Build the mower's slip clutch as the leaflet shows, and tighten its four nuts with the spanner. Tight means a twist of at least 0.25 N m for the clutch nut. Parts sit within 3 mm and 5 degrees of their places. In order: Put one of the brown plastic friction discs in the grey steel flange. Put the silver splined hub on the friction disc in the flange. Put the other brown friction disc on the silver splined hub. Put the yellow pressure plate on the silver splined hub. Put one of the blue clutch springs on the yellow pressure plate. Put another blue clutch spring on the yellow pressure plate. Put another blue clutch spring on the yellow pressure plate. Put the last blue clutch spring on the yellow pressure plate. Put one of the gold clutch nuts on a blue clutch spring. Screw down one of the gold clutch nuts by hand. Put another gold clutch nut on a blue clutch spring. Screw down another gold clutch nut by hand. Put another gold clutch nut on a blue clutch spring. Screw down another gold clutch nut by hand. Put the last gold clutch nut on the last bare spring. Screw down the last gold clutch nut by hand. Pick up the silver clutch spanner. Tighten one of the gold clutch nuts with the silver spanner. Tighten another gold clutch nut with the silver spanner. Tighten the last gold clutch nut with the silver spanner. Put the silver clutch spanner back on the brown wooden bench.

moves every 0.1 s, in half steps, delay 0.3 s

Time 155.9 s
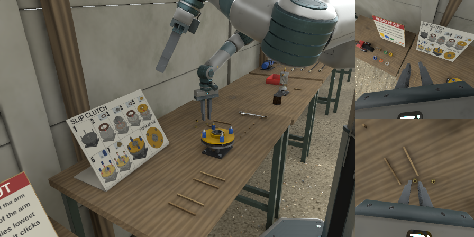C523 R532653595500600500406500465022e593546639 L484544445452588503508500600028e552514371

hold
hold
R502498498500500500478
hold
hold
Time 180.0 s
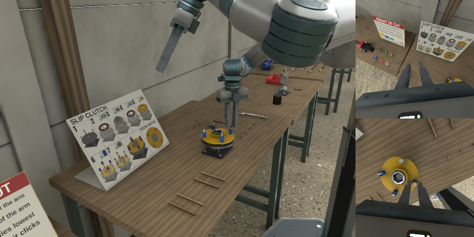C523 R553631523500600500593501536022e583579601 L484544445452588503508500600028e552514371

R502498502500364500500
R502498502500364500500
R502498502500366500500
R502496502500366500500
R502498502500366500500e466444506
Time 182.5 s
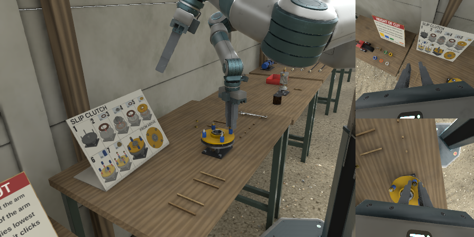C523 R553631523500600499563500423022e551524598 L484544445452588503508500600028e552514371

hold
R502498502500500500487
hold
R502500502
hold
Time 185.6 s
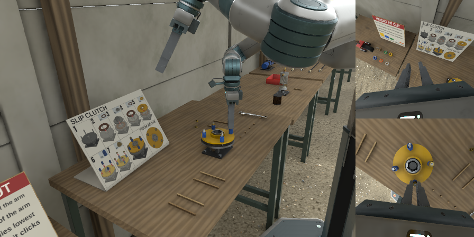C523 R552631523500600499530501595012e576569605 L484544445452588503508500600028e552514371

R504498501500614500500
R504498501500574500500
hold
hold
hold
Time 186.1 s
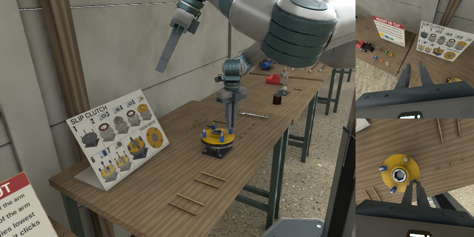C523 R552631523500600500593500538012e582578601 L484544445452588503508500600028e552514371

hold
R504498501500498500510
hold
R504500499
R502500500
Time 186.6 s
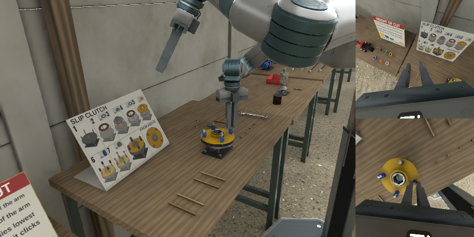C523 R553631523499600500597501523012e584580601 L484544445452588503508500600028e552514371

R502500500500480500500
R502498500500438500500
R502498502500398500500
R500498502500374500500e455440522
R502498502500366500500
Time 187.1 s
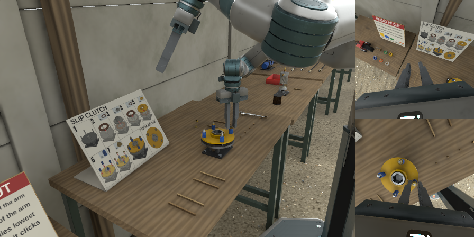C523 R553631523500600500594500535022e583579601 L484544445452588503508500600028e552514371

R502498502500364500500
R502496502500364500500
R502498502500364500500
R502498502498366500500
R502498502498366500500
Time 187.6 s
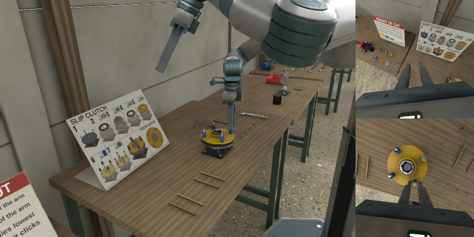C523 R553631523500600500524500597022e574567605 L484544445452588503508500600028e552515371

R502498502500366500500e466444504
R502498502500364500500
R502498500500364500500
R502498500500364500500
R502498502500364500500
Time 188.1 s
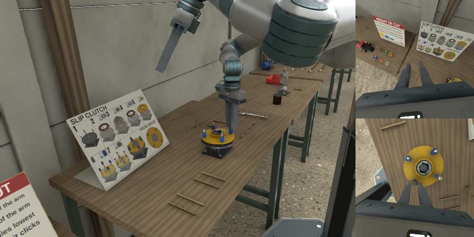C523 R553631523500600500431500572022e567556606 L484544445452588503508500600028e552514371

R502498502500364500500
R502498502500366500500e470444491
R502498500500366500500
R502498502500364500500
R502498502500364500500
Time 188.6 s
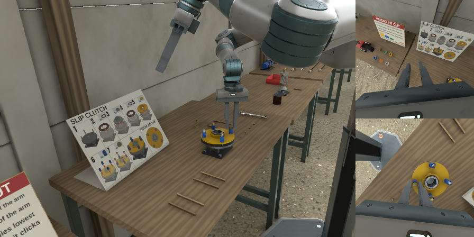C523 R553631523500600500402500480022e561545605 L484544445452588503508500600028e552514371

R502498502500364500500
R502498502500366500500
R502498502500364500500
R502498502500364500500e476448478
R502496502500364502500
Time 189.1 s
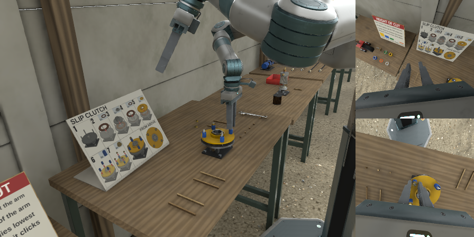C523 R553631523500600500465500406022e556535603 L484544445452588503508500600028e552514371

R502498500500366502500
R502498500500386500500
R502498502500428500500
hold
R504498501500490500500
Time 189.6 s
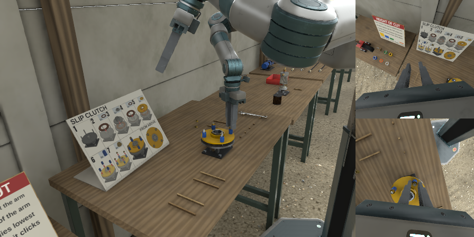C523 R553631523500600500552500414022e552526599 L484544445452588503508500600028e552515371

hold
hold
hold
R502500502500502500487
hold
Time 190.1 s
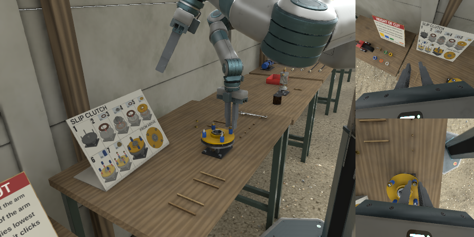C523 R553631523500600500570500428022e551523598 L484544445452588503508500600028e552515371

hold
hold
R504500501500520500496
R504500501500564500500
R504500501500606500500e515538518
R504500501500630500500
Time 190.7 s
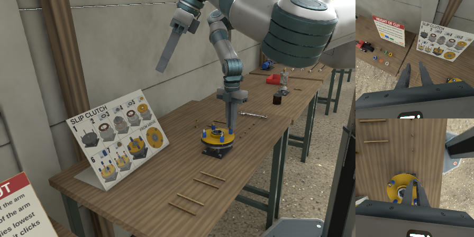C523 R553631523500600500569500428013e551523598 L484544445452588503508500600028e552515371

R504500501500640500500
R504500501498642498500
R502500502498642498500e524550520
R502500502498642498500
R502500502500642500500
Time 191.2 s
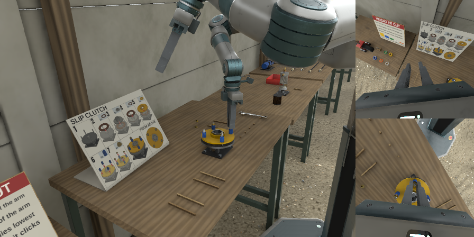C523 R553631523500600500506500400012e554530601 L484544445452588503508500600028e552514371

R502500502500640500500
R504500501500640500500
R504500501498640500500e526548512
R504500501498642500500
R504498501498640500500
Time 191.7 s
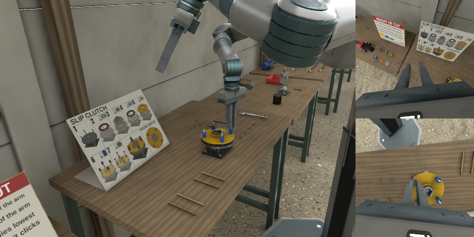C523 R553631523500600500411500453012e560544605 L484544445452588503508500600028e552515371

R504498501500640498500
R504498501500640498500
R504498501500640498500
R504498501500642500500e533550501
R504498501500642500500
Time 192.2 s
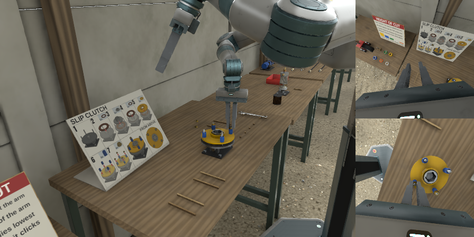C523 R553631523500600500415500553012e566555606 L484544445452588503508500600028e552515371

R504498501500640500500
R504498501498640500500
R504498501498640500500
R504498501498620498500e529544491
R504498501500576498500
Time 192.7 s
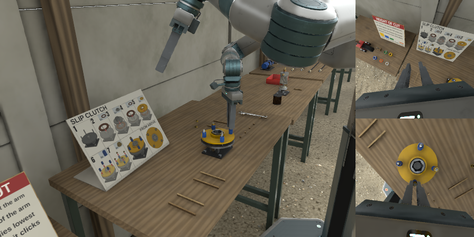C523 R552631523500600500503500600012e574566605 L484544445452588503508500600028e552514371

hold
hold
R504498501500502500500
hold
hold
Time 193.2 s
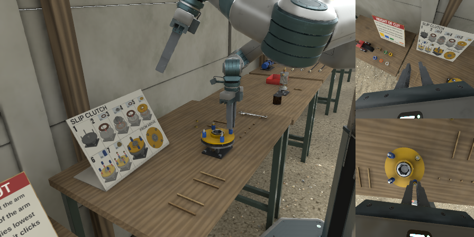C523 R553631523500600499563501578012e577572604 L484544445452588503508500600028e552515371

R504498501500500500510
hold
hold
hold
R500498502500482500500
R500498502500442500500
